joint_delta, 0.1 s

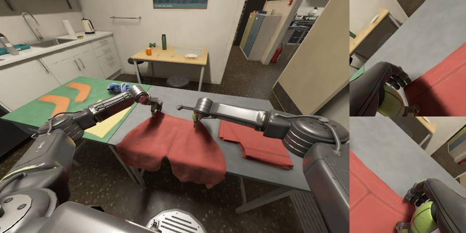R joints 87 11 -100 79 -128 65 -104, 582 28 843, 1 1 -100, 100 9 1, 47, tips 15 16 125, 21 78 125, 4 78 125, -12 78 121, -28 80 109. L joints 64 49 -65 86 56 -59 29, 604 273 841, 1 0 -100, -99 15 -1, 46, tips 15 -16 124, 21 -77 126, 4 -78 125, -12 -79 122, -28 -80 109. Torso joints 359. Base. Head 15 44. Camera 103 23 1332, 70 19 -69, 26 -97 0

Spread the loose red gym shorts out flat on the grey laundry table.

R491501494501489493507501t500500500i500501500m500501500r500501500l500501500 L486502500497498517500501t500500500i500500500m500500500r500500500l500499500
